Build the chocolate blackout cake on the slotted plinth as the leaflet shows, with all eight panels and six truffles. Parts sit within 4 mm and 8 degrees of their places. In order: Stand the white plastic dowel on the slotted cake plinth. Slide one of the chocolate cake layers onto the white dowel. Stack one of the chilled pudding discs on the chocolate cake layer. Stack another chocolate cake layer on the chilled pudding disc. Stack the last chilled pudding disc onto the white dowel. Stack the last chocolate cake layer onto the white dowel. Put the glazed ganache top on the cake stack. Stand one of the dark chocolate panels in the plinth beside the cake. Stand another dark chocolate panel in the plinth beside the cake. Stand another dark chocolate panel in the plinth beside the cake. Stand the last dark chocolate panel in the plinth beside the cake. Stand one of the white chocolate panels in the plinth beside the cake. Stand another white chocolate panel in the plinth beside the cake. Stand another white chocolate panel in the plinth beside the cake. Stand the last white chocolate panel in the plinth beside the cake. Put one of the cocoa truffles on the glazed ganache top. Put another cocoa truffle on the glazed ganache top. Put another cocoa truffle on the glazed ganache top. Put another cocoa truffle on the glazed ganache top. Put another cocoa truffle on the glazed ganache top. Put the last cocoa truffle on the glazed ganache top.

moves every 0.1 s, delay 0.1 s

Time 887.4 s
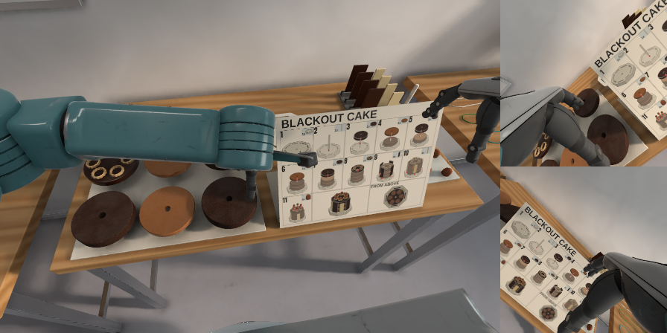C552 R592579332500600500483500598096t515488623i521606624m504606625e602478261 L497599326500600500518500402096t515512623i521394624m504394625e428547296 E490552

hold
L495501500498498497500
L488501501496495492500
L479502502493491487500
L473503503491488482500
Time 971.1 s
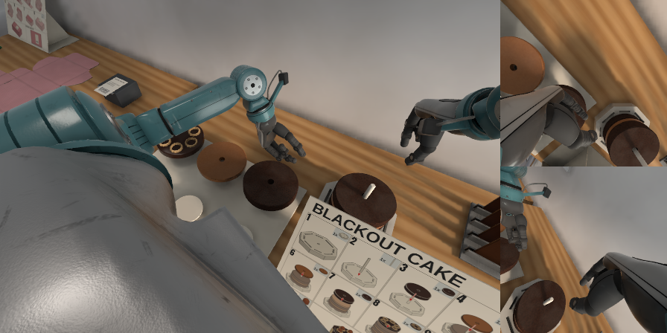C552 R573581327501600500508500600016t515525625i515569625m507543575e594544235 L523620352582540460536409482010t516472624i516435625m506457574e428584327 E552552

R500475500500489501500 L445509497498479497500t500494499i500505499m500500499
R500487500500494500500 L444509497498479497500t499508502i498491502m500500502
R500496500 L444508497499478497500
L445508497500478497500
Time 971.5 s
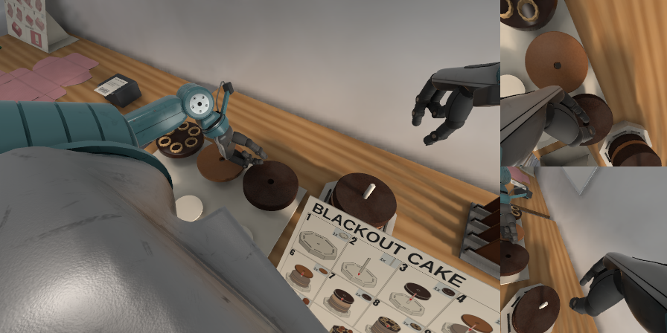C552 R573572327500600500494500600016t515525625i515569625m507543575e594540235 L500623352593535486535406495005t516468623i516438624m506457574e409584304 E552552

L445508497500478497500
L445509497500479497500
L446508497500479497500
L448508497500479497500
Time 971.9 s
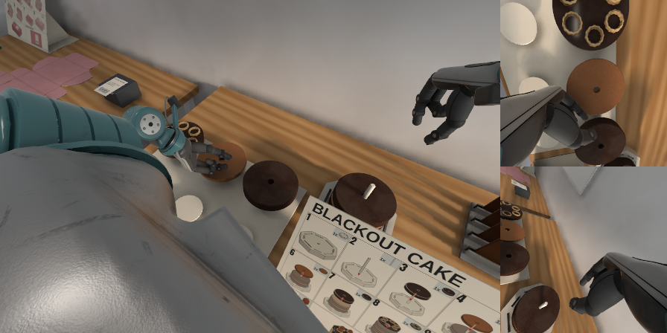C552 R573572327500600500495500600016t515525625i515569625m507543575e594540235 L477626352594531516530405505012t515472624i515434625m506457574e403583279 E552552

L451508497501480497500
L461509498501482498500
L473510500501486498500
L486515503501491499500
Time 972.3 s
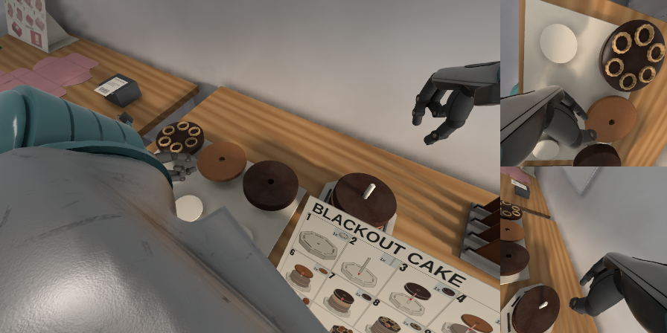C552 R573572327500600500495500600016t515525625i515569625m507543575e594540235 L458629352587527542524404512012t515472624i515434625m506457574e404582264 E552552

L496519505
L504521505500499500500
L508520505
L507513504
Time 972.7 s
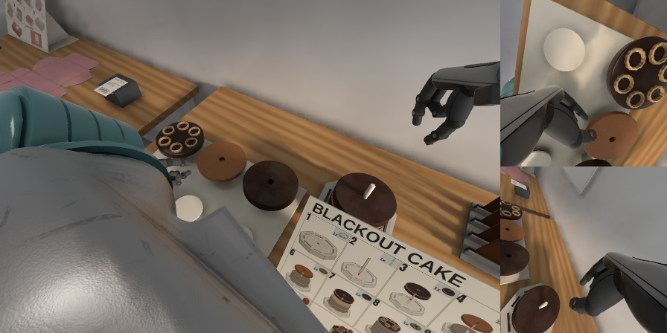C552 R573572327500600500495500600016t515525625i515569625m507543575e594540235 L456637354585526546523403513012t515472624i515434625m506457574e408586265 E552552

hold
hold
hold
L506502503
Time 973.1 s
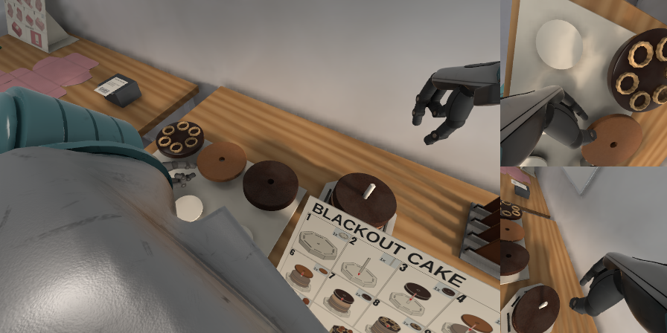C552 R573572327500600500495500600016t515525625i515569625m507543575e594540235 L458639355585526547523403513012t515472624i515434625m506457574e408587266 E552552

L513504506
L516504508
L515502508
L514500507
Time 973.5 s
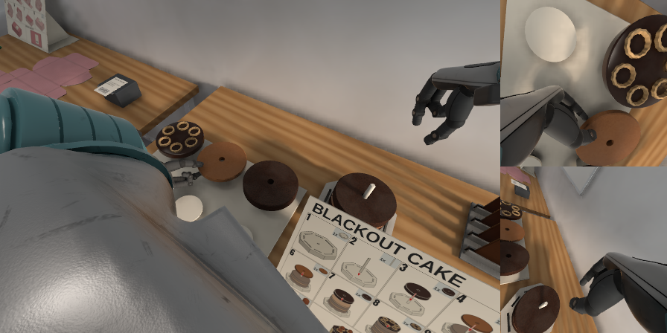C552 R573572327500600500495500600016t515525625i515569625m507543575e594540235 L463641358585526546523403513012t515472624i515434625m506457574e410590269 E552552

L512499507
L507500505
hold
hold
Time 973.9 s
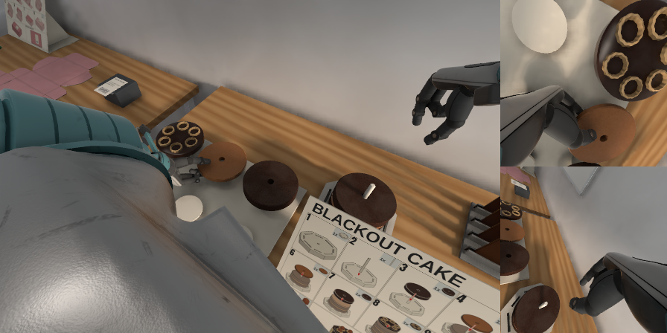C552 R573572327500600500495500600016t515525625i515569625m507543575e594540235 L467641360585526546523403513012t515472624i515434625m506457574e411592272 E552552

hold
L500499499501500498500t500495500i500504500
L499499499501500497500
L499499499502500497500t500495500i500504500
L499499500502500497500t500496500i500499500
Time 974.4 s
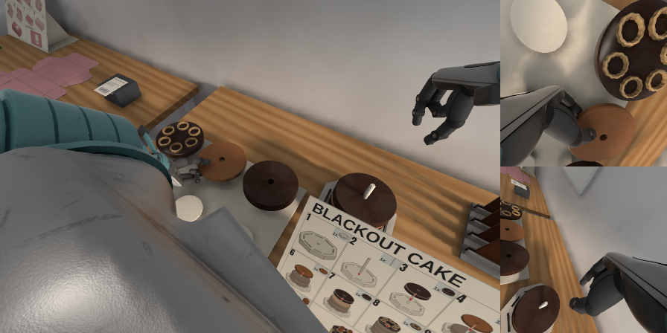C552 R573572327500600500495500600016t515525625i515569625m507543575e594540235 L466640360585523547520403512007t515468624i515436625m506457574e412592270 E552552

L499499500502499496500t500496500i500499500
L499499500502500496500
L499499499t500496500i500501500
Lt500496500
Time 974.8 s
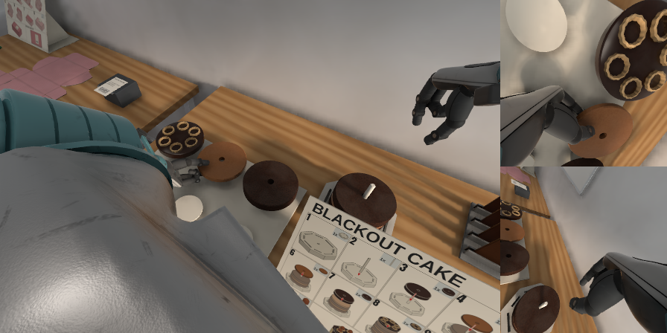C552 R573572327500600500495500600016t515525625i515569625m507543575e594540235 L466640359586518547515402509004t515464624i515434626m506457574e412592269 E552552

Lt500496500
Lt500496500
Lt500496500
Lt500500499i501504499
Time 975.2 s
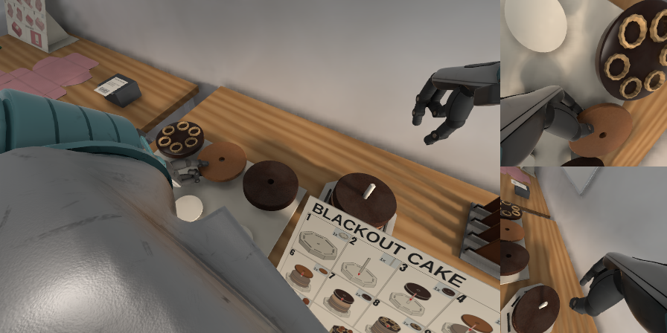C552 R573572327500600500495500600016t515525625i515569625m507543575e594540235 L466640359586517547515402509000t515460625i515434626m506457574e412592269 E552552

Lt500496498i501509498m500500499
Lt501493497i502513497m500500497
Lt501490497i502513497
Li502511497m500500497
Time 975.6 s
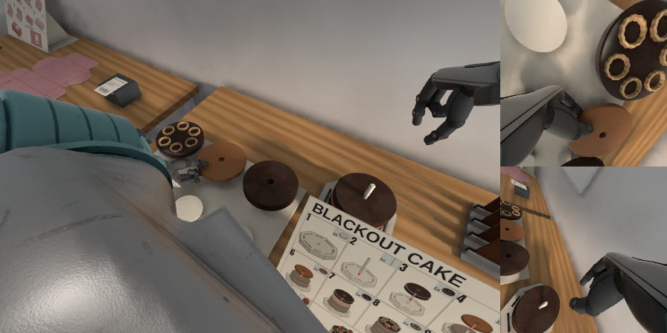C552 R573572327500600500495500600016t515525625i515569625m507543575e594540235 L466640359586518547515402509000t516460624i516437626m506457572e412592269 E552552

Li501510497m500500497
Lm500500497
L500498500t501492497m500500497
L500491500502500497500i501509497m500500497
L499483500503500495500t500493497i501508497m500500497
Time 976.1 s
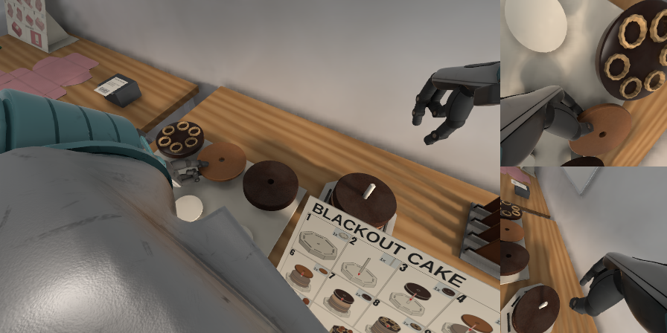C552 R573572327500600500495500600016t515525625i515569625m507543575e594540235 L466639359586517547515401509000t516459624i515438625m507456568e412592268 E552552

L499479500503500494500i501507498m500500497
L499478500504500493500m500500497
L499478499504500493500
L499478499504500493500t501493498i501507498m500499498
